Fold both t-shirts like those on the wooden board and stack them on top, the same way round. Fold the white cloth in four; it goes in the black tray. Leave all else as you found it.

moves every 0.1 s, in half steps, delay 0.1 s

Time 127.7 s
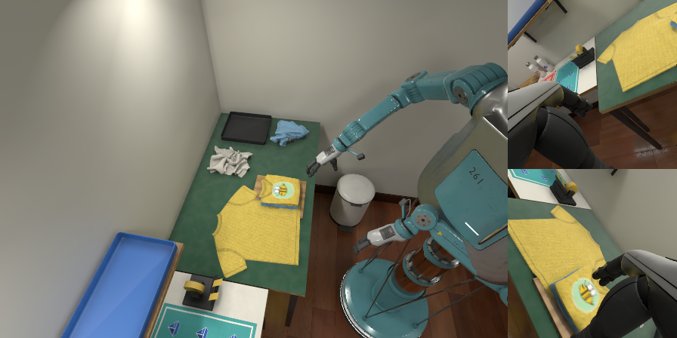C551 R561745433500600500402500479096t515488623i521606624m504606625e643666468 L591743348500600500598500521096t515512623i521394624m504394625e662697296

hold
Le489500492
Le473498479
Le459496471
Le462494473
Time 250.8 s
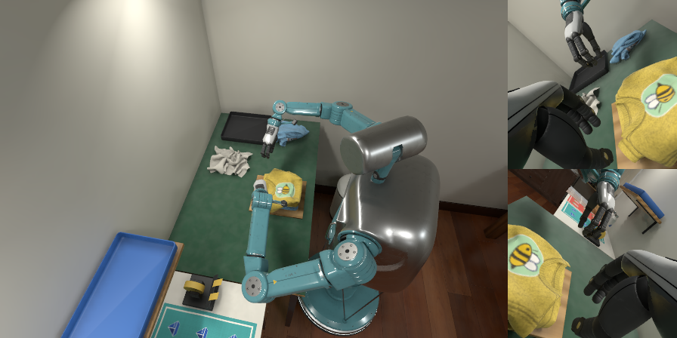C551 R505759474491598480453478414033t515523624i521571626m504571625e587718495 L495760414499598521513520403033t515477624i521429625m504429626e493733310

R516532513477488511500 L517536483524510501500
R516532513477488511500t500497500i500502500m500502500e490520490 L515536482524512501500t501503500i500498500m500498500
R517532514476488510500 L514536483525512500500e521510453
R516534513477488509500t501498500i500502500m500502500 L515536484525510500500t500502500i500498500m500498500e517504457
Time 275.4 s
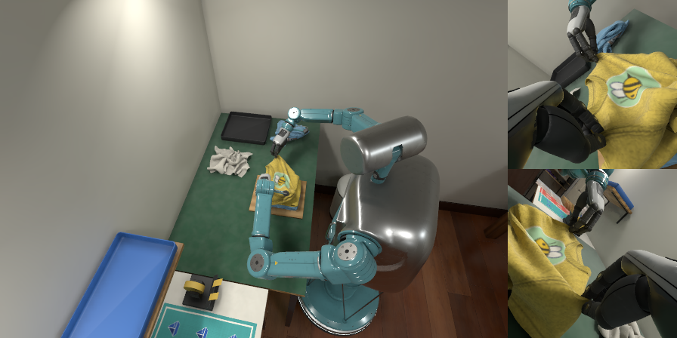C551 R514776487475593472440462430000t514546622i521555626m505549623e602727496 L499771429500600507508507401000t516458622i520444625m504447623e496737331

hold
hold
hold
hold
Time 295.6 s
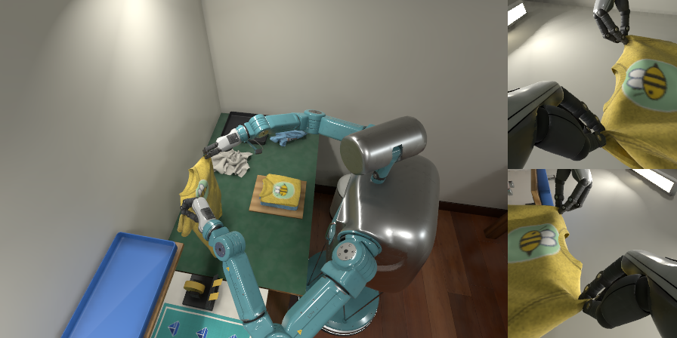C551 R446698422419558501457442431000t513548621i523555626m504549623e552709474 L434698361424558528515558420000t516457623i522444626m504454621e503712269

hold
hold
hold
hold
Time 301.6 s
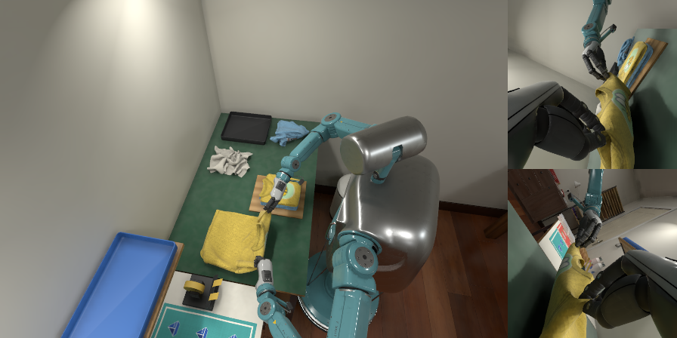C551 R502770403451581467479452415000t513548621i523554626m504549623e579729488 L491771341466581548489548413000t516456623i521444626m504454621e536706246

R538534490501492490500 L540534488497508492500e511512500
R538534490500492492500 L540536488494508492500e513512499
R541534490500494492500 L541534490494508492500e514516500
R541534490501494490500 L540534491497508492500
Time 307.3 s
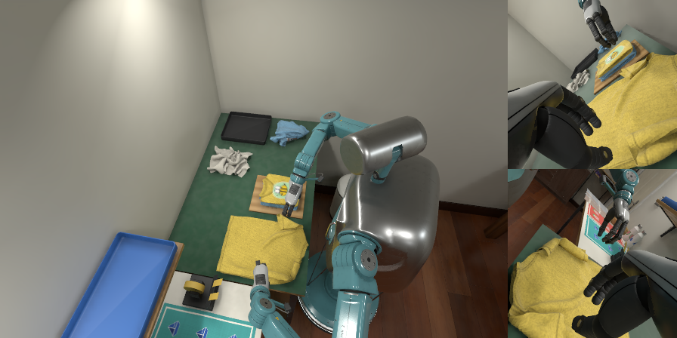C551 R524767400490599491451487414028t515525624i521569625m504568625e576726488 L491772333496596527509527404028t515475624i521432625m504432625e538713246

R465468510506518491500 L439460522482492496500
R463468512504518493500 L441454529480494497500
R465468510504518493500 L444454531479494499500
R468470510504518493500e473472493 L451454533482496499500
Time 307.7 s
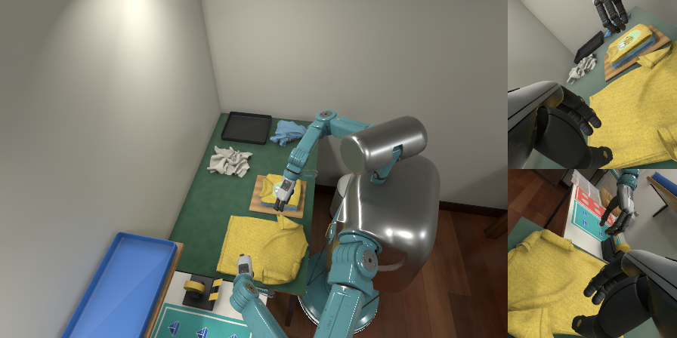C551 R516761403495600496439494421028t515525624i521569625m504568625e570722486 L478764336498599515516515402028t515475624i521432625m504432625e522701251

R470472510506516494500 L458456531483496497500
R477478509504512496500 L469466526487496499500
R483484506503510497500 L479474519492496500500
R492492503 L489486509
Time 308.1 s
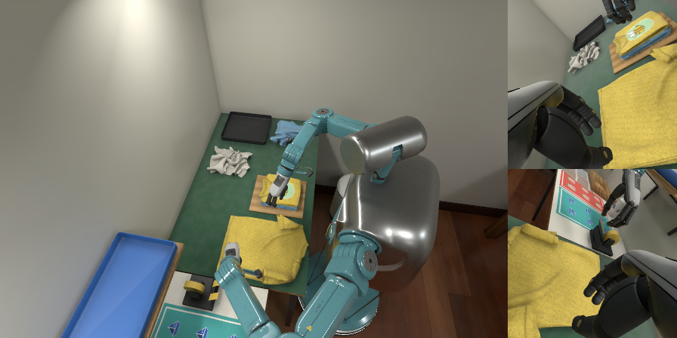C551 R510755405500600500431500428028t515525624i521569625m504568625e565717484 L469756342500600502519502402028t515475624i521432625m504432625e510687260

L497496503499500499500
hold
R500500500 L500500500
hold
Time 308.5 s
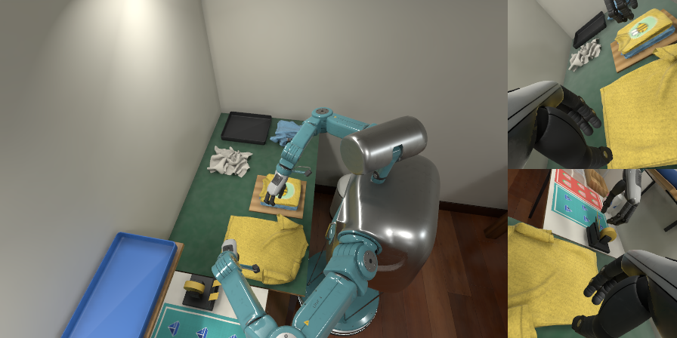C551 R509754405500600500429500430028t515525624i521569625m504568625e564716484 L467754343501600500520500402028t515475624i521432625m504432625e508685262

R501504499500502500500 L500502508
R504514493500508500500 L502506524500502500500e483496517
R508526489500516500500i500499500 L502508544t500499500i500501500m500501500
R511534486500522500500 L503510562499504501500
R514538483500524500500t500503499i500500501 L505512572500506503500t500497500e454456572
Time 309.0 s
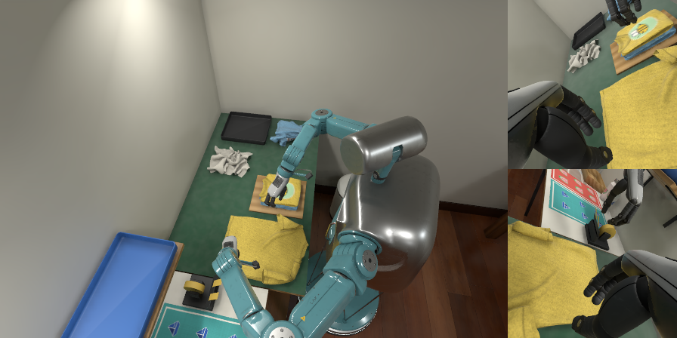C551 R510757404500600500425500434028t515525624i521569625m504568625e564718483 L468755348501600500519500402028t515475624i521432625m504432625e505684266

R515542482500524500500t500507499i500498500m500499500 L505514575501506501500t500499500i500501500e457450581
R513540482499524501500t500501500i500499500 L503512571500504500500t500498500m500501500e462454584
R511536483499522501500t500498501 L505510564500504500500t500501500i500501500e469464579
R511530486500520500500 L503510554t500501500
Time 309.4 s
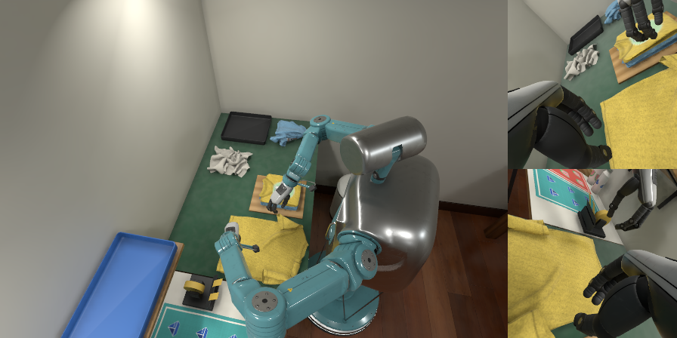C551 R513765400500600500414500448023t515529624i521567625m504568625e564725480 L468757363500600500515500401025t515473624i521433625m504433625e496674282

R508522489500514500500t500498500 L502508541501502501500t500501500
R506514491500508500500 L500504525500502500500
R503506497500504500500
hold
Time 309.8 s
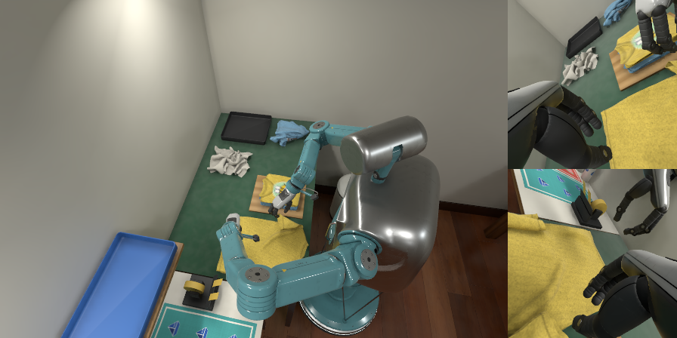C551 R515770398500600500409500458026t515526624i521567625m504567625e564730477 L469759372500600500514500401025t515473624i521433625m504433625e492671293

hold
hold
L499500499501500501500
L497496494503500503500
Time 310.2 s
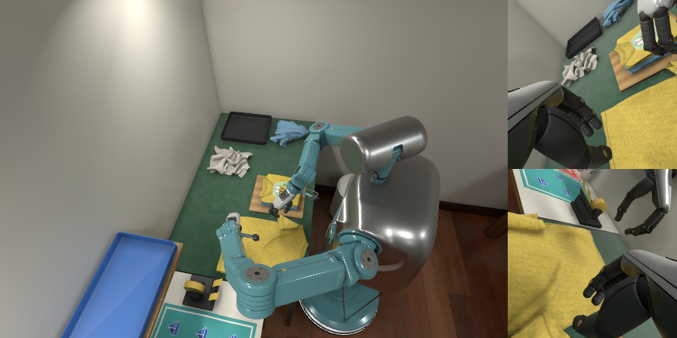C551 R515770398500600500409500458026t515526624i521567625m504567625e564730477 L469759372500600500513500401025t515473624i521433625m504433625e492671293

L493490487506498503500e508496483
L486480477511496506500e517492469
L481474468517492508500e525492452
L477468461521490513500e532496439
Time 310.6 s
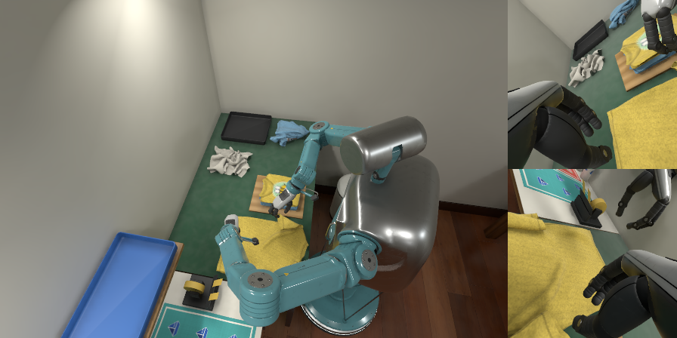C551 R515770398500600499409500458026t515526624i521567625m504567625e564730477 L466756369496600506515506401025t515473624i521433625m504433625e494670289

L476464456526486514500e538500433
L473462451528482517500e546506425
L473462448528476520500
L476466445528472522500
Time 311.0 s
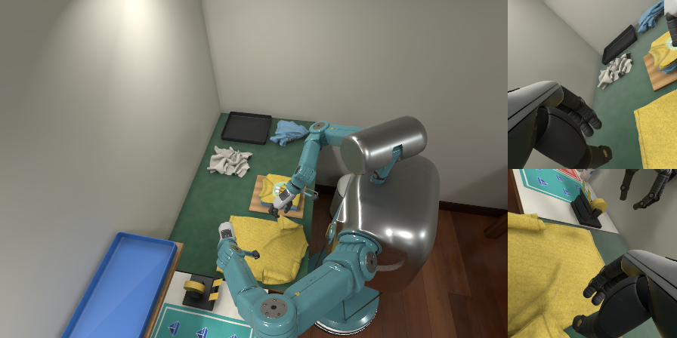C551 R515770398500600499409500458026t515526624i521567625m504567625e564730477 L461748360483596523525527407025t515473624i521434625m504433625e502670275

L480472446528468522500e558548422
L486484452527466518500e556564426
L493500459521464513500e548574443
L498512470516466507500e542584455
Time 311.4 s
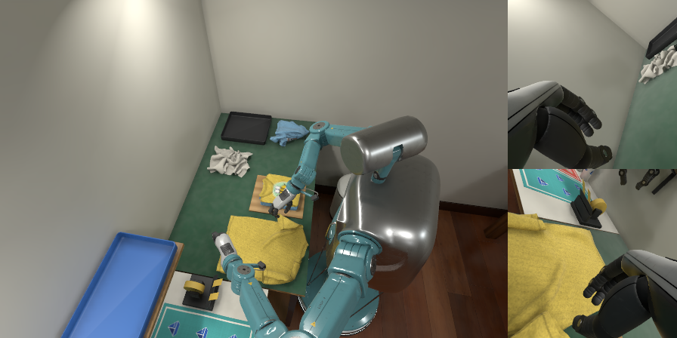C551 R515770398500600499409500458026t515526624i521567625m504567625e564730477 L456743350463586535540549422025t515473624i521434625m504433625e513680259

L501524484510470501500e527596470
L506530500507476496500e523598486
L509536514503484491500e508596500
L509536531500492489500e496588513
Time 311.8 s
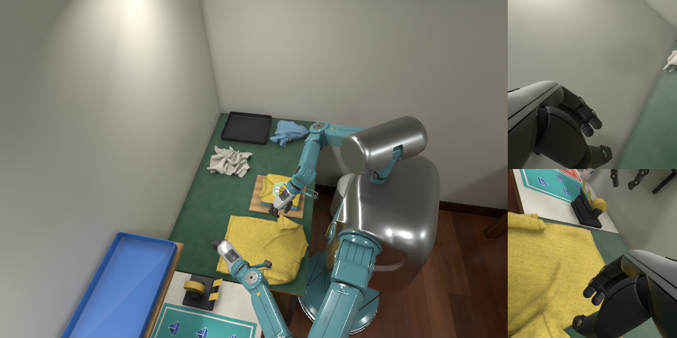C551 R515770398500600500409500458026t515526624i521567625m504567625e564730477 L457748347457584533555554436025t515473624i521434625m504433625e520699252

L512532545499498487500e486582526
L516530552499504487500e482574533
L520524556499510487500
L523518559497514489500
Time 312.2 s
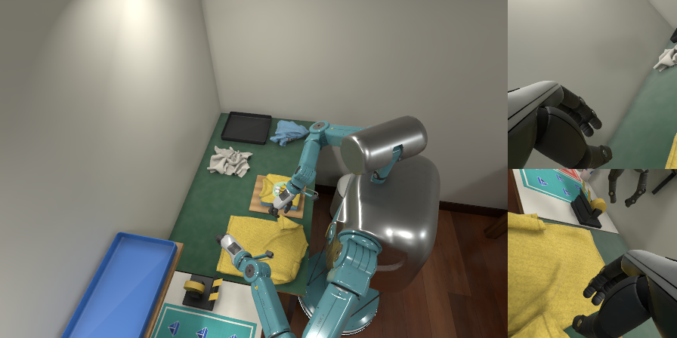C551 R515770398500600500409500458026t515526624i521567625m504567625e564730477 L460755357465588533559548436025t515473624i521434625m504433625e518717257

L524512555497514492500
L523508548497514494500
L519504535497512494500
L511502523497508497500
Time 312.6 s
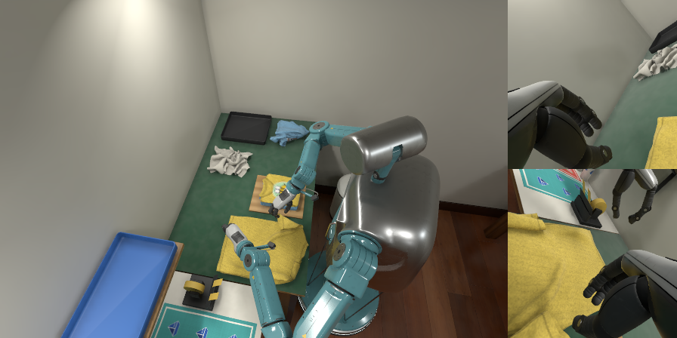C551 R515770398500600500409500458026t515526624i521567625m504567625e564730477 L465757368473590534555543429025t515473624i521434625m504433625e513725264

L506502511
hold
hold
hold
R500500500500502500500 L499502510499504499500
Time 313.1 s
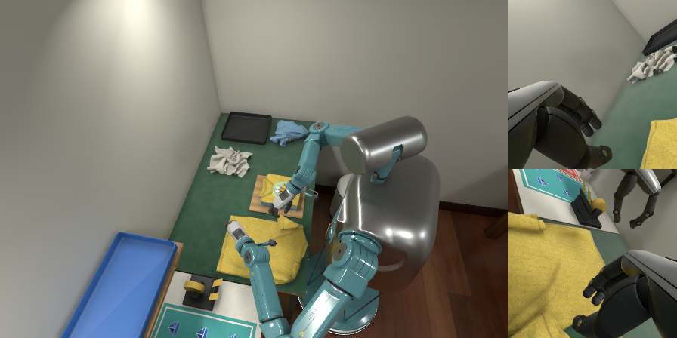C551 R515770398500600500409500458026t515526624i521567625m504567625e564730477 L466758370475591534554542427025t515473624i521434625m504433625e512727266

R501502499500504500500 L496504521494508497500t500499500
R503504497500506500500 L495506534490514496500
R504508499500508500500 L493510541489518494500
R506508497500510500500 L495514545487518493500
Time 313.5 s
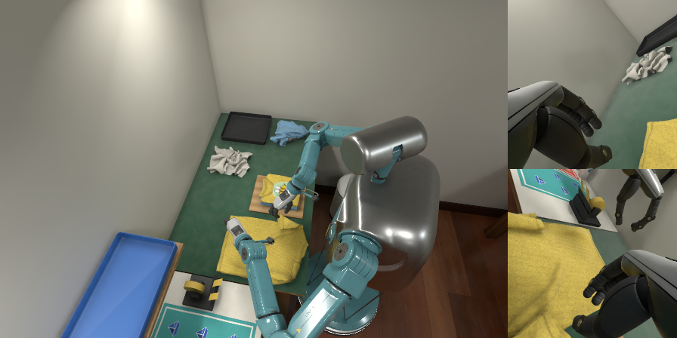C551 R515770398500600500408500461026t515526624i521567625m504567625e564731476 L465759374478592531550538423024t515473624i521434625m504433625e508728270

R504510496500510500500 L495518545486518494500
R504512496500508500500 L493520544487518496500
R506514497500508500500 L492522542487518496500t500499500
R506516497500510500500 L493524541486518494500t500499500
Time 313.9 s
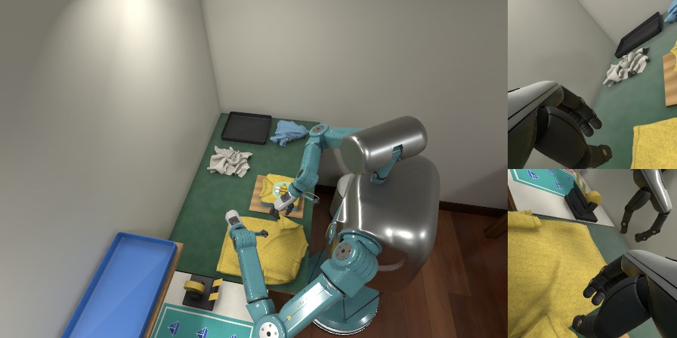C551 R516773397500600499406500467026t515526624i521567625m504567625e564734474 L464762383486596525541529413024t515472624i521434625m504433625e501730281

R506516497501510501500 L495524542487518493500t499500500
R506518497501508501500 L495526542489518494500t500501500
R506518497500508500500 L493528541487518496500
R506518497500508500500 L495530540486518494500
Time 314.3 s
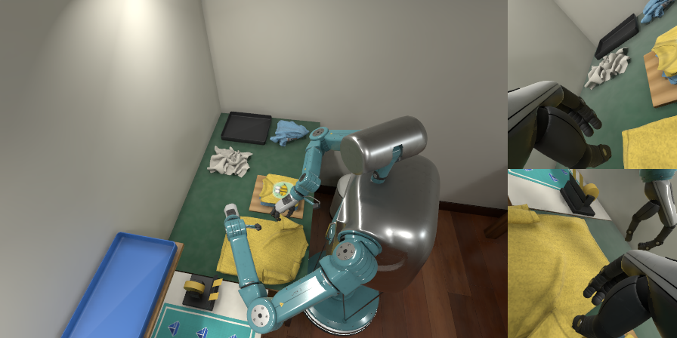C551 R517776397499600500404499473026t515526624i521567625m504567625e565737473 L463768392493598517530518406023t515472624i521434625m504433625e496731293

R506518497500510500500e500510492 L495532540486518494500t500499500
R506520497501510499500 L495534540487518496500t500499500i500501500m500501500
R507522496500510500500 L495534540490518499500
R508524494500508500500 L495538542490516499500
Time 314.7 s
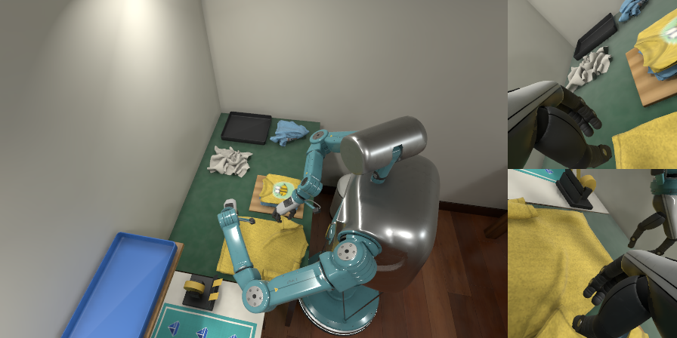C551 R519780396500600500402500480026t515526624i521567625m504567625e565739471 L462775400499600508517508402023t515472624i521434625m504434625e492731306

R508526494500508500500 L495542542490516499500
R507530496500510500500 L493548538492516500500
R506534497500510500500 L495550531492514500500
R504536499500508500500 L497550520493512501500
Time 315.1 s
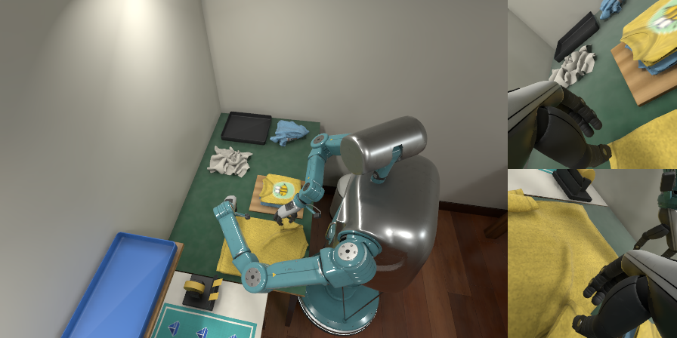C551 R520785395500600500401500486026t515526624i521567625m504567625e567743468 L461784408500600501505501400022t515472624i521434625m504434625e492732320

R501534499 L499546510496508501500
R500530500500502500500 L500536503
R500526500 L500526500
L500514500
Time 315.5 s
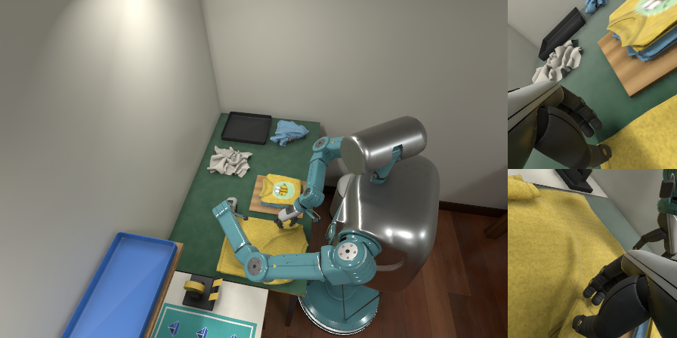C551 R521792395500600500400500490026t515526624i521567625m504567625e570747467 L461793411500600497499497400022t515472624i521434625m504434625e494735328

R501506501
Re494494503
hold
hold
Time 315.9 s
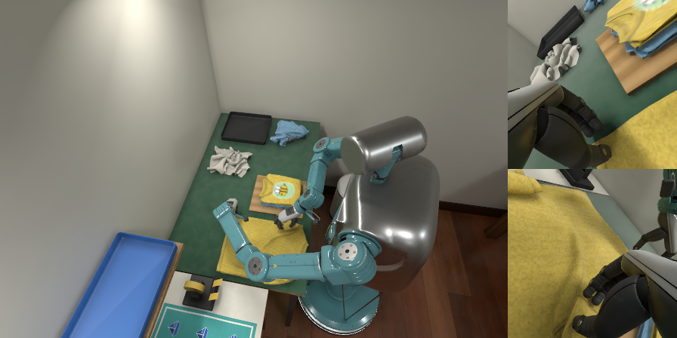C551 R521795395500600500400500491026t515526624i521567625m504567625e570747467 L461795411500600497499497400022t515472624i521434625m504434625e494735328

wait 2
L500502500
R500504500 L500504500
R500506500 L500506500
R500508500 L500508500
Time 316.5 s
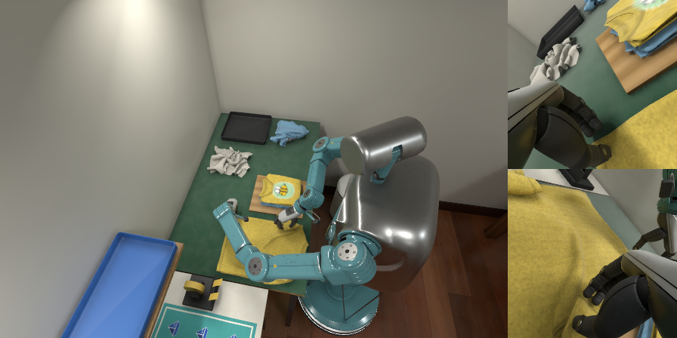C551 R521795395500600500400500490026t515526624i521567625m504567625e570747467 L461795411500600497499497400022t515472624i521434625m504434625e494735328

R500508500 L500508500
R500508500 L500508500
R500506500 L500506500
R500506500 L500506500
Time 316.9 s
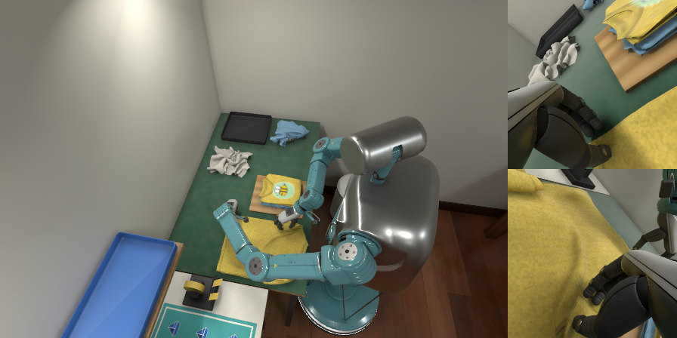C551 R521796395500600500400500490026t515526624i521567625m504567625e570747467 L461797411500600497499497400022t515472624i521434625m504434625e494736328

R500506500 L500506500
Rm500501501 L500508500
Rt500501501
hold
Ri500501501m501501501
hold
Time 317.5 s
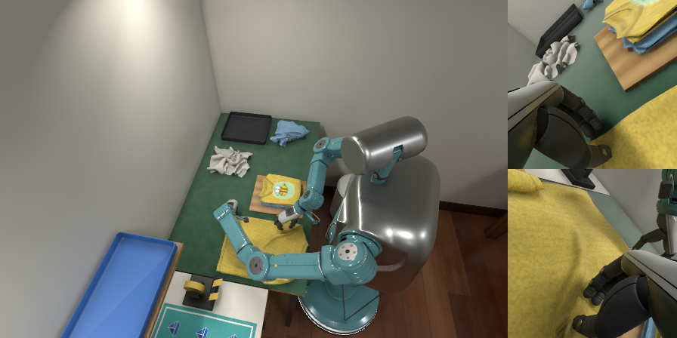C551 R521796395500600500400500490025t515526625i521567625m504567625e570747467 L461797411500600497499497400022t515472624i521435625m504434625e495736329

hold
Rt501502499i501499500m500499500 Lt500498500i500502500m500502500
L500508497t500496499
Rt501504500i500497500m500497500 Lt501490498i500506499m500503499
Rt501507499i500496499m500498499 L500508494t502481495i499511497m500506498
Rt501514496i499491497m500496498 Lt502481494i499511496
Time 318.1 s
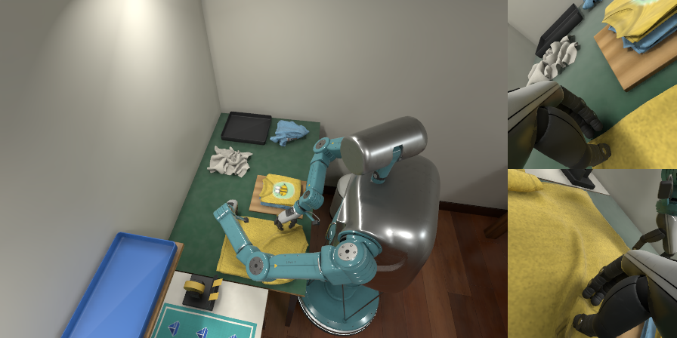C551 R520796395499600500400499490023t515528625i521565626m504566626e570747467 L461797411500600497499497400016t515469624i521438625m504437625e495736329

Rt502523492i499485495m500493497 L501506499t502477491i499513495m500508497
Rt503527489i499482494m500491497 L501504499t502483493i500510496m500506498
Rt503523489i499484493m500491497 L500504497t502482492i500512495m500506498
R500504500t503520490i499485493m500493498 L499504496t503479490i500515494m500506498
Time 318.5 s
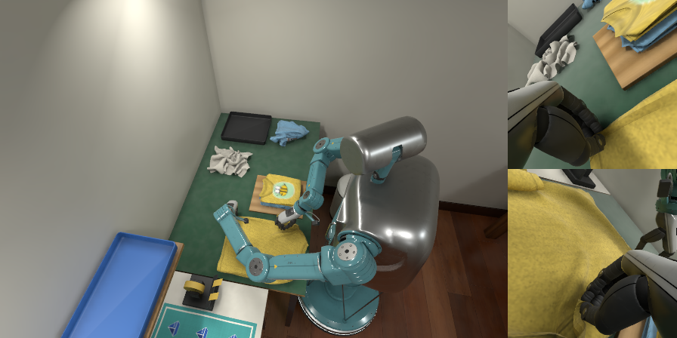C551 R521797395500600500400500490000t516544620i521556623m504558622e570748467 L461798410500600498499498400000t516457621i521444623m504444623e495737328

Rt503521490i499483493m500495499 L500506494t503479490i499516494
R501504501m500495499 Lt503478489i499517493m501506498
R501506501t504522489i501481492m500495498 L500508494t503477489i498518493m501507498
Ri502480492m500494498 Lt503477488i498518492m501507497
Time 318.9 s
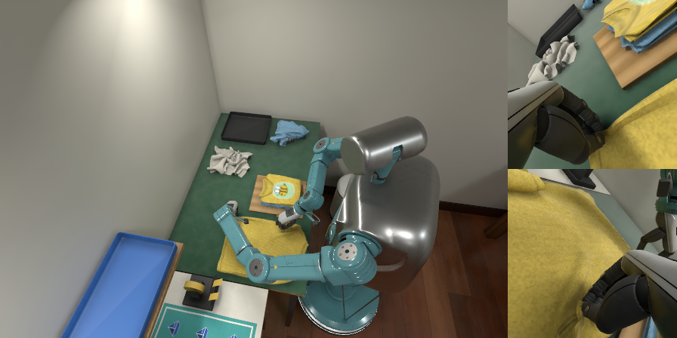C551 R521797394500600500400500490000t514545620i517556624m504555622e570748467 L461798410500600498499498400000t516456621i523444624m504445623e495737327

Rt505523488 L500508494t503476488i496519492m500508497
Ri499480491m501494498 L499510493t504476487i497520491m500508496
Rt503524487m501494498 Lt503476487m500509496
Rt502525487i497481491 Lt503476487i493516492
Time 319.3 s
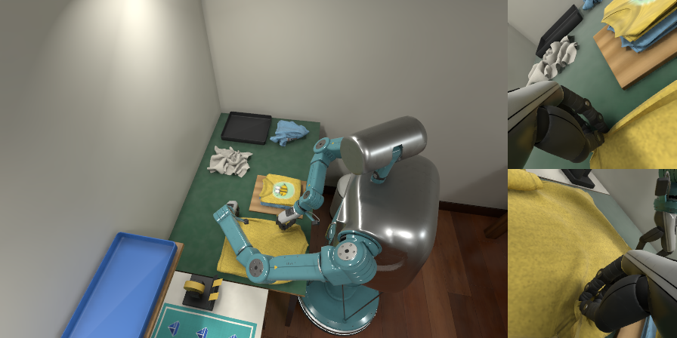C551 R520797395499600500400499491000t518545621i523554624m504552622e571748467 L461798409500600498499498400000t515454621i524447624m504446623e495737327

R501506499 L497508494i497518491
Ri497480491 Li498519491m501510496
Ri499479490m500494497
Rt504525486 L499508496
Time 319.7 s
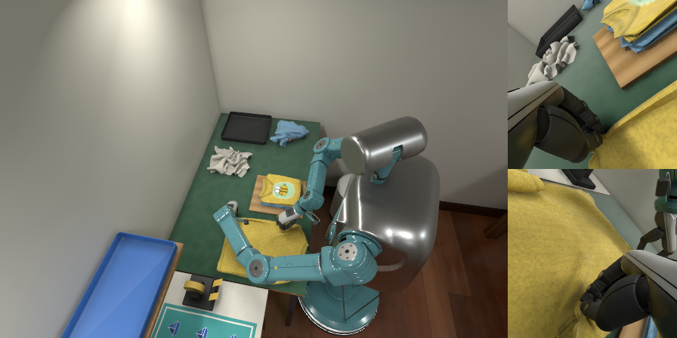C551 R521797394499600500400499490000t516545621i520555624m505552622e571748467 L461798409500600498499498400000t513454621i521446624m504445624e495737327

Lt507475487
Lt507475487
Li500520490
Lm501511495
hold
R500502500 L497506497
R500494497501498499500 L497500494500500500500
R499484493501494499500 L494490492504500501500
R497472486500492500500 L494480492507500501500
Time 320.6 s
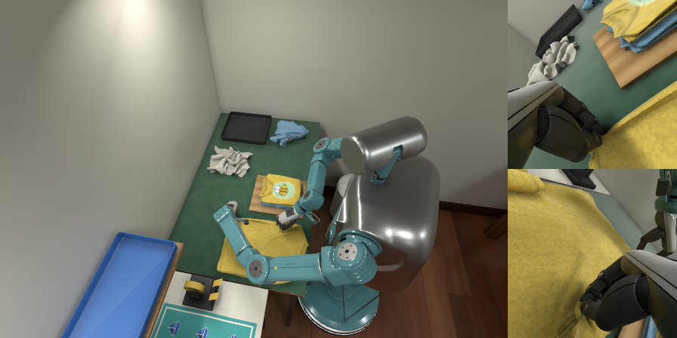C551 R521796394500600500401500490000t516545621i520555624m504552622e570748466 L461797409500600498499498400000t513454621i520446624m505445625e495737326

R498470482500490500500 L494478492508500500500
R498478482500490500500 L497484492508500500500t507475486
R497486483500490500500 L497490492508500500500
R497490483499488499500 L497492492508500500500
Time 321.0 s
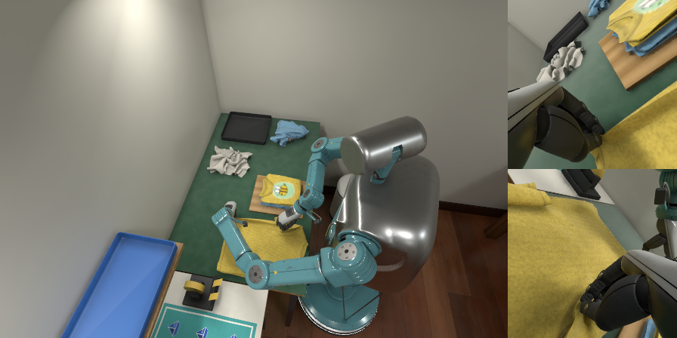C551 R521791391500600500401500483000t516545621i520555624m504552622e567746465 L460794407500600504499504400000t513454621i520446624m505445625e494737322

R498492482499486499500 L499494493508500500500
R498494482500486500500 L500496492508500500500
R498494482500486500500 L499496490507502499500
R497494480500486500500 L499496490507502499500
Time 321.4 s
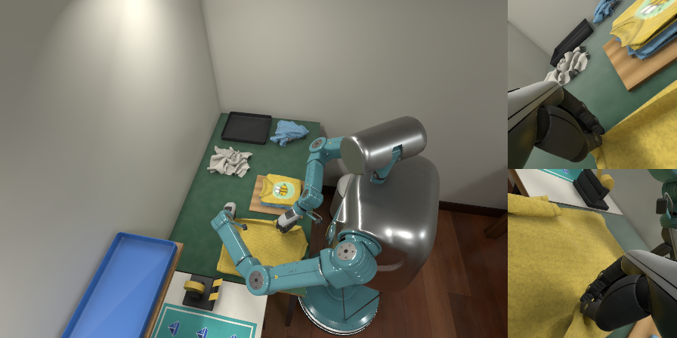C551 R520789387501600500403501474000t516545621i520555624m504552622e565745464 L459792406500600510499510400000t513454621i520446624m505445625e495738318

R498494479500486500500 L497498492506500500500
R498496479500486500500e484488493 L499498490507500501500
R497496480500486500500 L499498490508500500500
R497496480500486500500 L499498490508500500500
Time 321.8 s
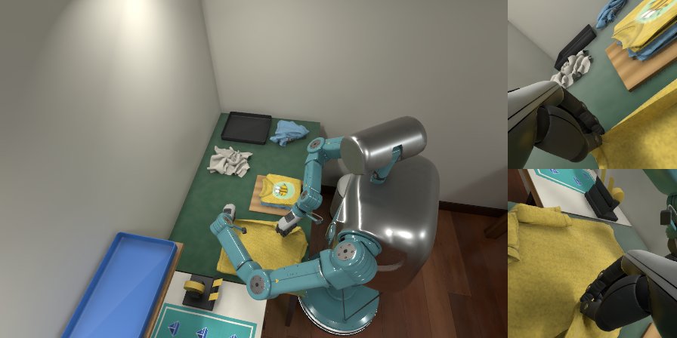C551 R520788383500600500407501464000t516545621i520555624m504552622e562743463 L459791404500599514498514401000t513454621i520446624m505445625e496739315

R498498479500486500500 L497500492507500499500
R498498479500486500500 L499500493507500499500
R498498479499486499500 L499498490507502501500
R497498477499486499500 L499498490507502501500
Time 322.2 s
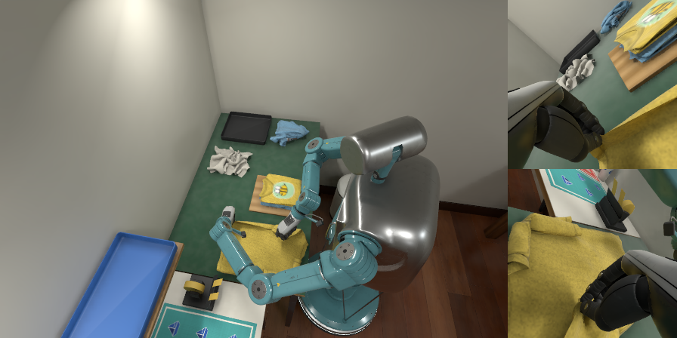C551 R519788379500600501411501455000t516545621i520555624m504552622e559741461 L459791402500598520498520402000t513454621i520446624m505445625e497740312

R497498477499488501500 L499500490507500499500
R497500480499488501500 L497502492507500499500
R498500484500490500500 L499500493506500500500
R499500487500492500500 L500500494
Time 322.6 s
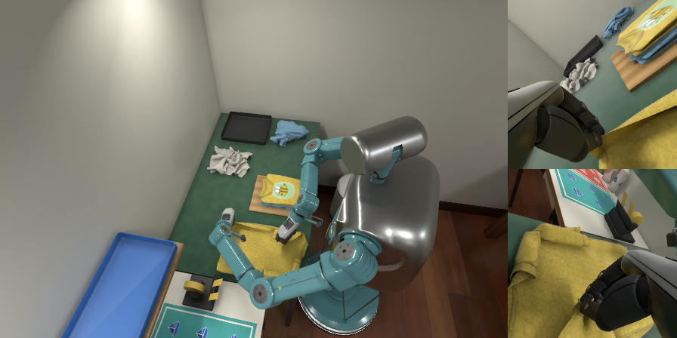C551 R519787374500600500415500447000t516545621i520555624m504552622e557741459 L458791400500597525498525403000t512454621i520446624m505445625e498741310

R500500492500494500500 L500500497503500500500
hold
hold
hold
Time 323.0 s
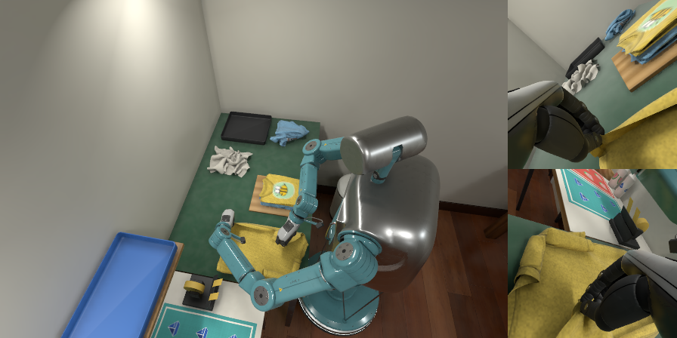C551 R519787372501600500418501443000t516545621i520555624m504552622e556740458 L458791400500596527497527404000t512454621i520446624m505445625e498742309

hold
R499502493500496500500 L500502494504500499500
R499504487500492500500 L499504487510502499500
R498508479500486500500 L496508479517502500500
R498510473500482500500 L494508475520500500500
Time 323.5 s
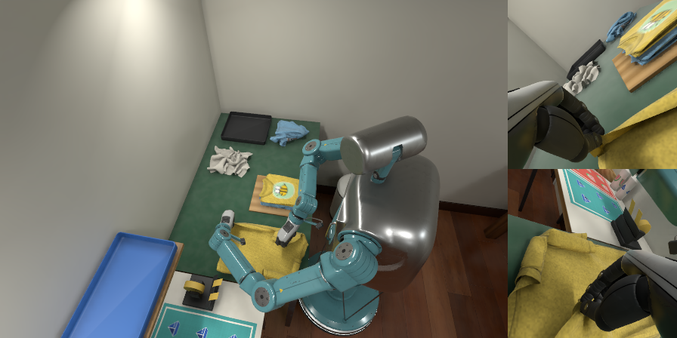C551 R519788371500600500419501441000t516545621i520555624m504552622e556740457 L458791399501595530497530405000t512454621i520446624m505445625e499743308

R498510470500480500500 L494510475521500498500
R498510470499480501500 L494508475523502497500
R498510473499482501500 L496510476521502498500
R498508476499486501500 L496508479518500498500
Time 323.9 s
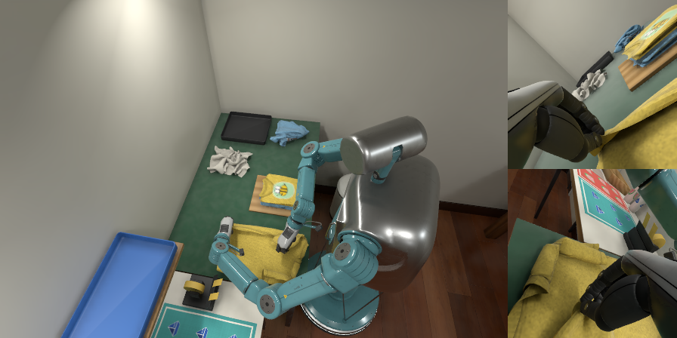C551 R518790365500600500428500431000t516545621i520555624m504552622e553739453 L457793394502590544497544410000t512454621i520446624m505445625e504747305

R500506480500488500500 L498506484514500500500t507474486
R500504486500490500500e489490492 L500504489511500500500
hold
L499502499
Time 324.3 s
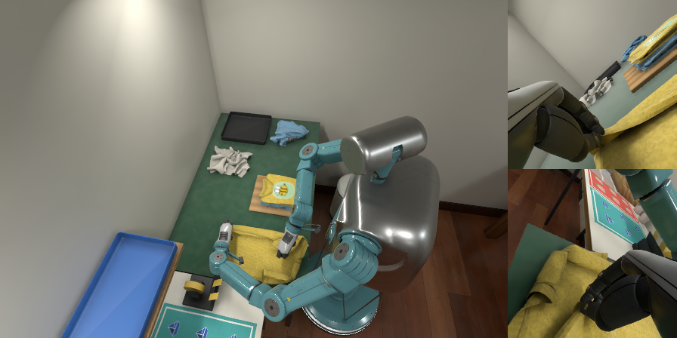C551 R518791361500600500435500424000t516545621i520555624m504552622e551738450 L457794391502584554497554416000t512454621i520446624m505445625e507750304

R500500500 Lm500512494
hold
hold
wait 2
R499504493500496500500 L499502493503502500500i499521490
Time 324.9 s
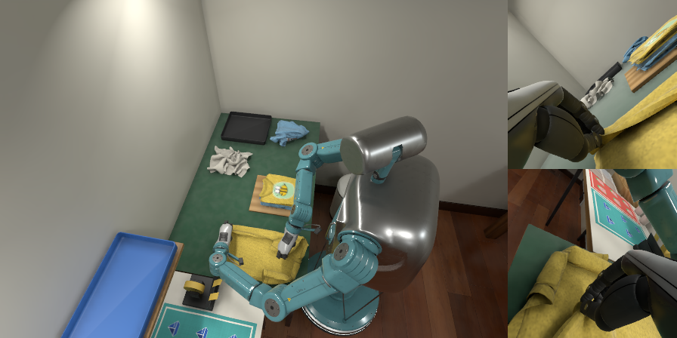C551 R518791361500600500435500424000t516545621i520555624m504552622e551738450 L456794391502584554497554416000t512454621i520446624m504445625e507750304

R498506484500492500500 L497502489
R500508480500490500500 L497504486504500499500
R500508480500490500500 L497502486506500500500
R498508482500490500500 L497502486506500500500t506473485
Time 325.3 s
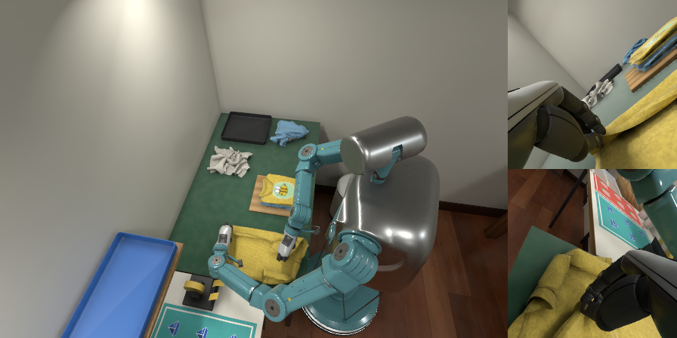C551 R518792358500600500438500421000t516545621i520555624m504552622e550738448 L456794389503583556496556417000t513455622i522447624m504445625e507751304

R497506483500492500500 L496502487
R497502489 L497502492503500500500
R499500496499498499500
hold
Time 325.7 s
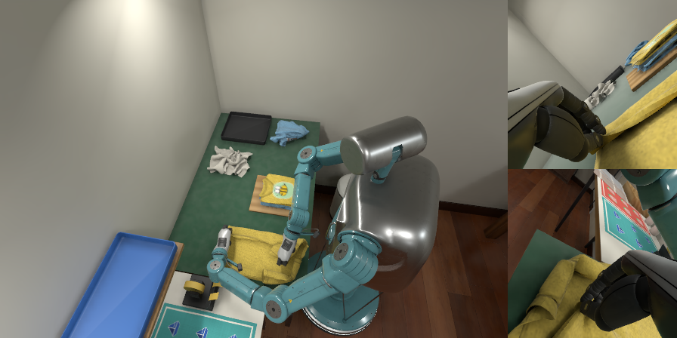C551 R518794355500600500443500418000t516545621i520555624m504552622e549738445 L455794386503581558496558419000t513455622i522447624m504445625e508751303

R500500500500500500500
hold
hold
hold
